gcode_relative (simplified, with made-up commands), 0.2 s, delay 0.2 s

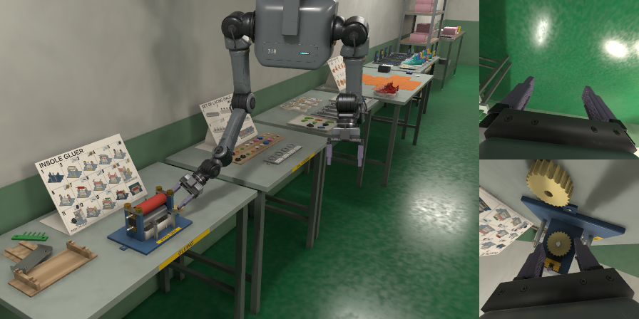R 445 -369 76, 77 -47 -44, 22 84 -50, 58. L 417 279 327, 34 8 -94, 2 100 9, 94. Base. Camera 1863 321 908, -89 -26 -38, -29 96 2

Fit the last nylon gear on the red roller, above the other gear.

G4 P0
